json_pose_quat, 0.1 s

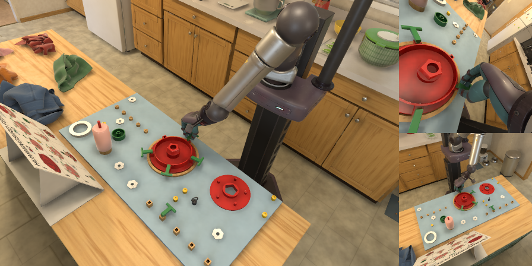R 384 -147 63, -7 2 -100, -10 -100 -1, 7, tips 15 35 124, 24 56 125, 7 57 125, -11 43 56, -22 42 51. Base. Camera 987 322 843, -58 -41 -71, -64 76 9
{"arm": {"position": [0.384, -0.147, 0.063], "rotation": [0.007, -0.998, 0.049, 0.036], "gripper": 0.007, "thumb": [0.015, 0.035, 0.124], "index": [0.024, 0.056, 0.125], "middle": [0.007, 0.057, 0.125], "ring": [-0.011, 0.043, 0.056], "little": [-0.022, 0.042, 0.051]}, "base": [0.000, 0.000, 0.000]}

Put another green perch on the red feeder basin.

{"arm": {"position": [0.385, -0.147, 0.058], "rotation": [0.008, -0.998, 0.049, 0.035], "gripper": 0.000, "thumb": [0.017, 0.052, 0.118], "index": [0.022, 0.047, 0.122], "middle": [0.006, 0.048, 0.121], "little": [-0.021, 0.041, 0.052]}}
